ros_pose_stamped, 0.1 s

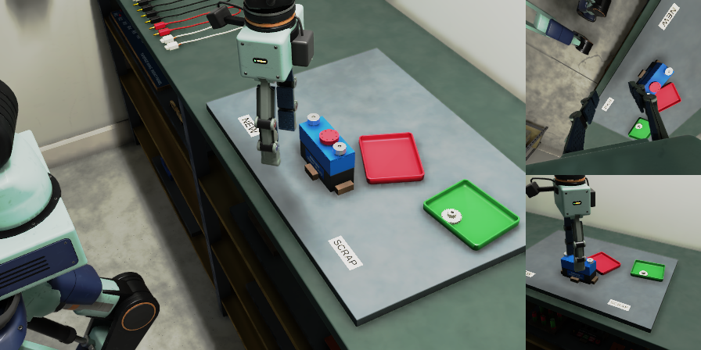R 404 -155 179, 0 0 -100, 72 69 0, 69. Base. Camera 78 -808 761, 31 68 -67, 88 -47 -7
pose: {position: {x: 0.4036, y: -0.1553, z: 0.1794}, orientation: {x: 0.392, y: 0.920, z: 0.001, w: 0.000}}
gripper: {position: 0.0687}
base: {forward: 0.0000, left: 0.0000, turn_left: 0.000}

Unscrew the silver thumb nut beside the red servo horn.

pose: {position: {x: 0.4137, y: -0.1542, z: 0.1784}, orientation: {x: 0.517, y: 0.856, z: 0.001, w: 0.000}}
gripper: {position: 0.0318}
base: {forward: -0.0003, left: 0.0000, turn_left: 0.000}
